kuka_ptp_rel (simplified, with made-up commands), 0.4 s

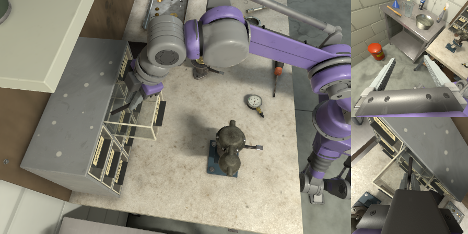R joints 79 41 59 6 62 -28, 136 -869 289, 6 -45 -89, -78 -58 24, 9. L joints 10 -22 67 53 68 116, 362 62 355, 42 -67 -62, -71 -67 24, 80. Torso joints 286. Camera 434 -681 836, -44 -11 -89, -15 99 -5

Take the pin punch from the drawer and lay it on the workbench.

R: PTP_REL {A1 -1.59, A2 -4.17, A3 -3.97, A4 0.87, A5 -0.80, A6 -6.97}
R: GRIP(0.4)
